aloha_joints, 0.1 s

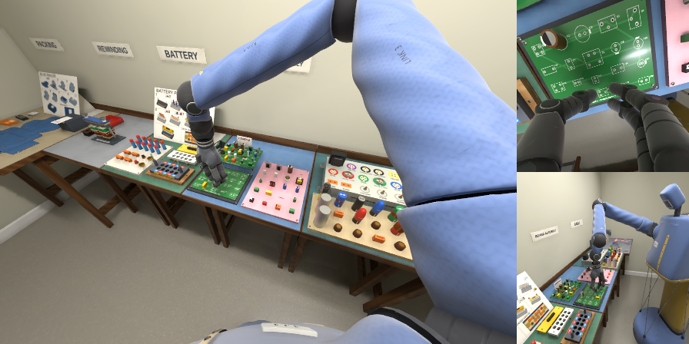R joints 116 7 -118 104 -59 20 -36, 681 115 889, -2 1 -100, -74 -67 1, 18, tips 0 -21 177, 15 19 178, -15 19 178. Torso joints 603. Base. Head -7 43. Camera 139 -11 1424, 72 -9 -68, -12 -99 0
[2.018, 0.118, -2.066, 1.816, -1.034, 0.343, -0.627, 0.12, 0.000, -0.021, 0.177, 0.015, 0.019, 0.178, -0.015, 0.019, 0.178, 0.603, 0.000, 0.000, 0.000, -0.125, 0.750]

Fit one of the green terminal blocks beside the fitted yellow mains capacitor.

[2.001, 0.238, -2.044, 1.923, -1.084, 0.276, -0.233, 0.12, 0.000, -0.021, 0.177, 0.015, 0.019, 0.178, -0.015, 0.019, 0.178, 0.603, 0.000, 0.000, 0.001, -0.123, 0.750]
